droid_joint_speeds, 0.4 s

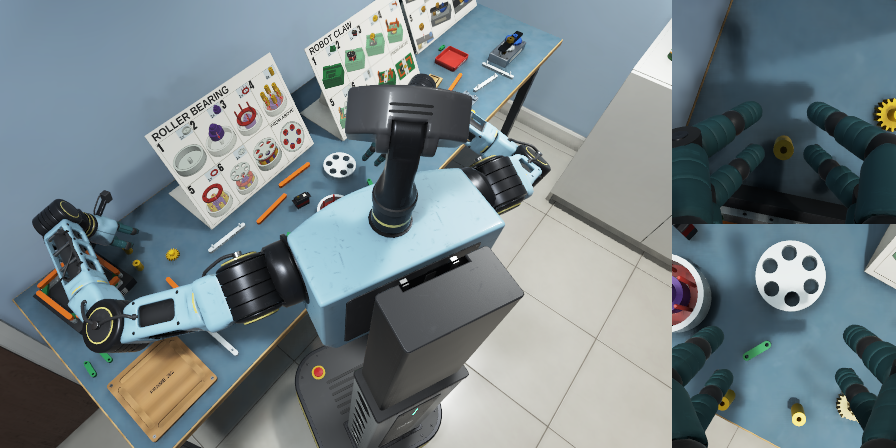R joints 21 52 -19 120 -113 88 -104, 460 -218 129, 25 32 -91, 80 -61 1, 84, tips 19 -50 131, 19 50 131, -19 49 131, -19 -49 131. L joints 26 61 -17 69 83 -78 31, 518 480 63, 29 -31 -91, -73 -68 0, 31, tips 19 24 131, 19 -23 131, -19 -23 131, -19 24 131. Torso joints 698. Base. Camera -254 242 1030, 49 -23 -84, -43 -90 0

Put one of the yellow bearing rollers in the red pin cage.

[0.00, 0.00, 0.00, 0.00, 0.00, 0.00, 0.00, 0.25, 0.000, 0.000, 0.000, 0.000, 0.000, 0.000, 0.000, 0.000, 0.000, 0.000, 0.000, 0.000, -0.02, -0.05, -0.02, -0.06, -0.02, 0.06, -0.05, 0.72, 0.000, 0.000, 0.000, 0.000, 0.000, 0.000, 0.000, 0.000, 0.000, 0.000, 0.000, 0.000, 0.000, 0.000, 0.000, 0.000]
